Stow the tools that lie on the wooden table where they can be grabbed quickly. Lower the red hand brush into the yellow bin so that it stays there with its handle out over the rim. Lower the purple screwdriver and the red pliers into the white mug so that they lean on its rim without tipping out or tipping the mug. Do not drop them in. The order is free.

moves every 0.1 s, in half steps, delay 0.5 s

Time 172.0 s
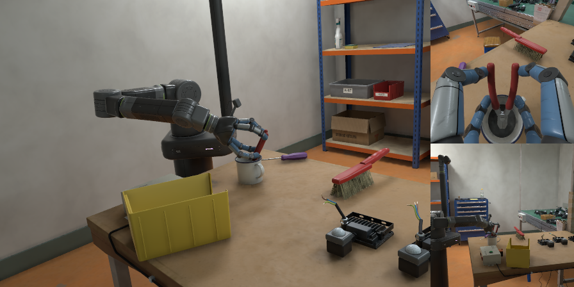C515 R525591565588548494461562432070t500457646i547501646m501543646r458500646e395554622

R467468503t500493500i507499500m500508500r491500500
R461460505499500503500i505499500m499508500r491500500
R459438513500500512500i503499500e485444534
R469422526498500524500e498404532
R515424549498500540500e530378503
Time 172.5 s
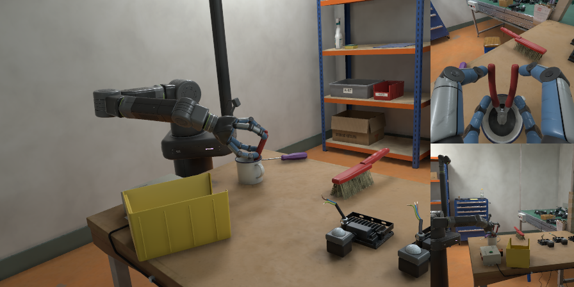C515 R523589566588548494461562432076t500454646i549501646m501545647r456500647e394554623

R568442567498500552500e566380466
R605464579496498560500e603384434
R612480575495500561500e633382430
R610492572495500561500
R606498569498500559500
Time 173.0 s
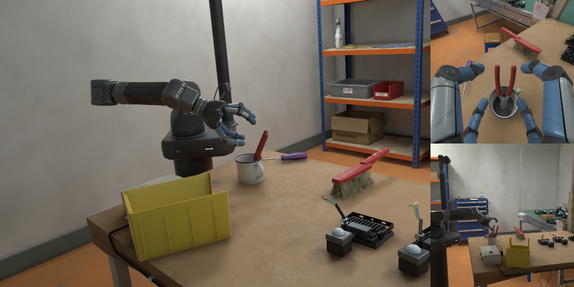C515 R517576570581559493453556431089t500448646i554500646m500553647r448500647e393540629

R597508566501498553500
R587518560504498546500
R581528554505496544500
R577548552507496543500
R573570548507496543500e655528464
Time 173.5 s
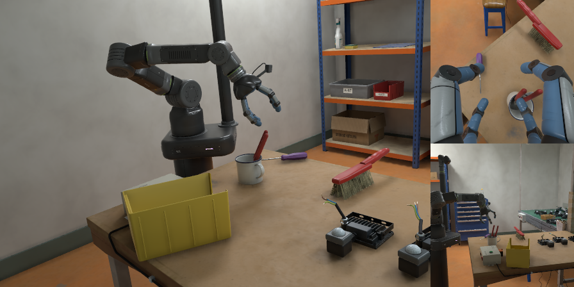C515 R540572587544589491434526430089t500448646i554500646m500553647r448500647e424512616

R562588542507496540500
R551594535505496536500
R535586523503498528500
R517568513502498520500
R506544506502498511500
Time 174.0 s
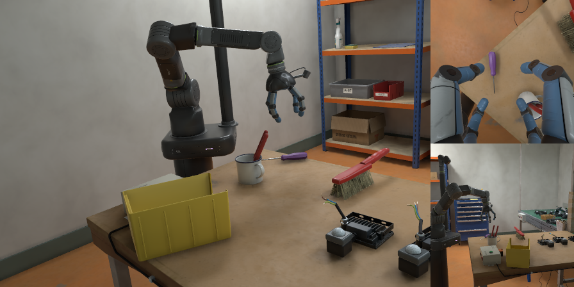C515 R556579599513599496430506429089t500448646i554500646m500553647r448500647e454504612

R501520502
hold
hold
R500500500
hold
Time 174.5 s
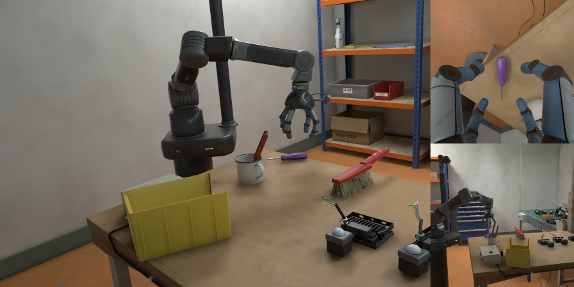C515 R564598605488599500432492427089t500448646i554500646m500553647r448500647e482516607

R500510500t500505500i495500500m500495500r505500500
R498528501
R496550500500502500500i495500500m500495500r505500500
R496568500t500505500i495500500m500495500r505500500
R496570500t500505500i495500500m500495500r505500500
R497560499m500495500r505500500
R497544499t500504500i496500500m500495500r505500500
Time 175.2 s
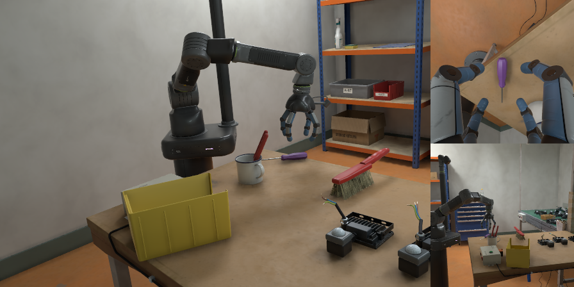C515 R564600605488599500432491427086t500450646i552500646m500551647r449500647e483517606

R497536499t500504500i496500500m500495500r505500500
R497524499t500504500i496500500m500495500r505500500
R498512501t500504500i496500500m500495500r505500500
Rt500504500i496500500m500495500r505500500
Rt500504500i496500500m500495500r505500500
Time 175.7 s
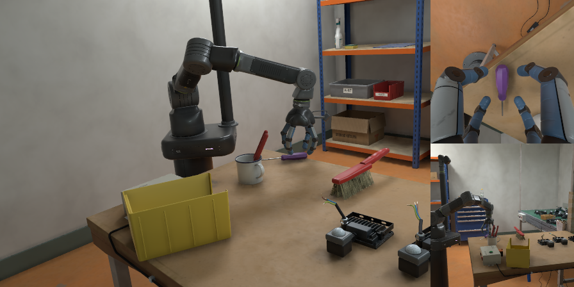C515 R563613605488599500432491428073t500456646i546500646m500545647r456500647e484521604

Rt500504500i496500500m500495500r505500500
Rt500504500i496500500m500495500r505500500
Rt500504500i496500500m500495500r505500500
Rt500504500i496500500m500495500r505500500
Rt500504501i496500501m500495500r505500500
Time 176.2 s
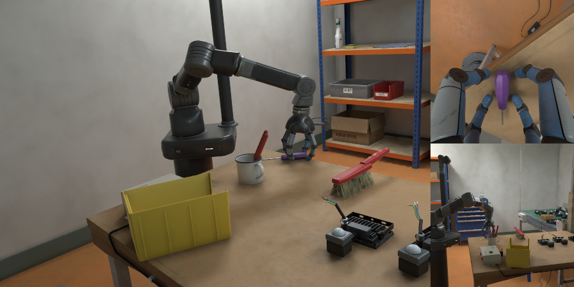C515 R563618606488599500432491428060t500462646i540500646m500538647r463500647e485523603

Rt500504501i496500501m500495500r505500500
Rt500504500i496500500m500495500r505500500
Rt500506500i494500500m500500499r500500499
Rt500506500i494500500r499500500
Rt500501500i498500500
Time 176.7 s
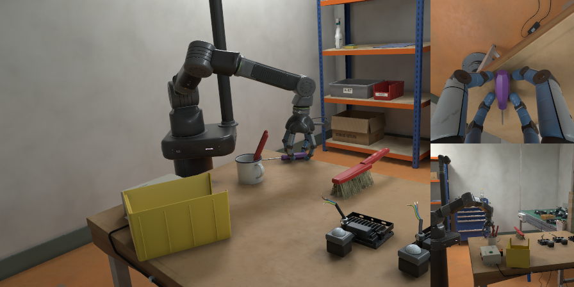C515 R563618606488599500432491428046t500469646i534500646m500530647r470500647e485523603

Rt500504497i493499497m499490497r509500497
Rt500509495i486499494m500482494r517500494
Rt500513493i481498491m500479492r521500491
Rt500512495m499482493r518502493
Ri484498493m497484493r516504493
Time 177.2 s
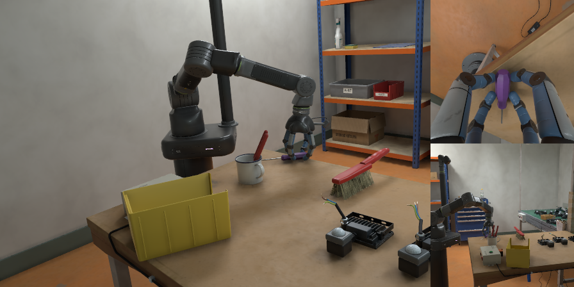C515 R563618606488599500432491428039t500475648i529501647m501529646r472500647e485523603

hold
Ri485497493
Rm496484493
R502494499500500500500
R502480499i485495493r516505493
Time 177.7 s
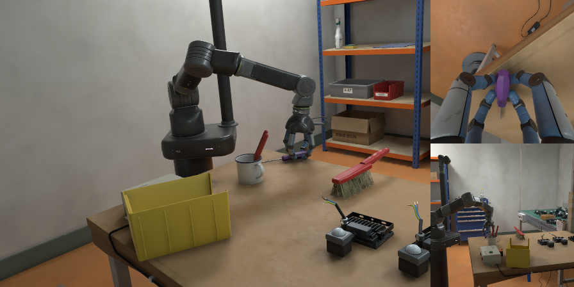C515 R563618606488599500432491428032t500477645i526501645m502524645r477497645e485523603

R502460499497502499500
R500440500496506498500
R495418496491514496500
R487396487483526491500
R478380478477538485500i485494494m495484493r516506493
R468378470475546478500
R460390463476548472500e411420558
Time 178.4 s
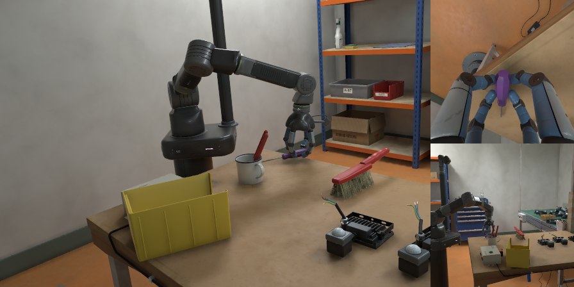C515 R563615605488599499431491428031t500477645i526501645m502524645r477498646e485522604

R453404456479548468500
R446420448482548466500
R439434441482548466500
R432450433481550467500i485493494m494483493r516506493
R429464431478550471500
